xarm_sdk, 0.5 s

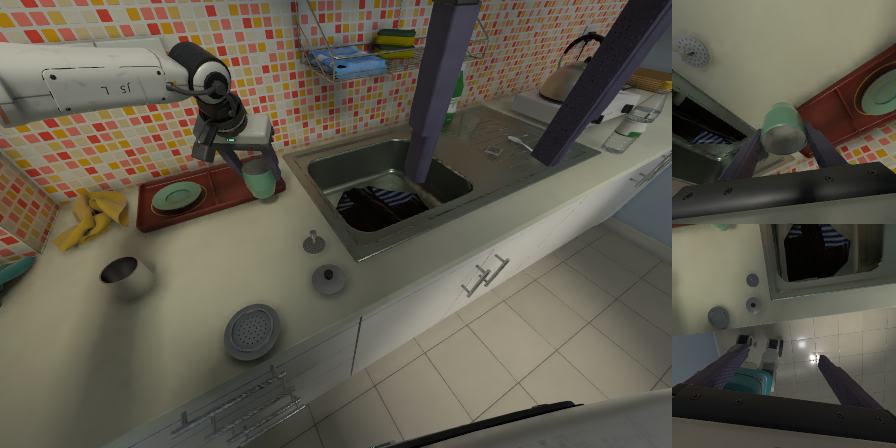R 318 -194 314, 0 0 -100, 0 -100 0, 128. L 666 64 102, 41 -11 -91, 25 97 0, 72. Base. Head -12 46. Camera 149 -16 432, 68 -14 -72, -20 -98 0
right.set_servo_cartesian([318.5, -194.2, 314.4, -179.9, 0.0, 0.0])
right.set_gripper_position(850)
left.set_servo_cartesian([666.2, 63.7, 102.4, -180.0, 24.9, 165.5])
left.set_gripper_position(477)
base.move(0.0, 0.0, 0.0)
head.move(-11.6, 45.8)

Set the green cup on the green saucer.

right.set_servo_cartesian([318.3, -194.1, 314.6, -179.9, 0.0, 0.0])
left.set_servo_cartesian([696.3, 164.1, 102.9, -180.3, 24.9, 172.6])
left.set_gripper_position(444)
head.move(-11.7, 45.7)
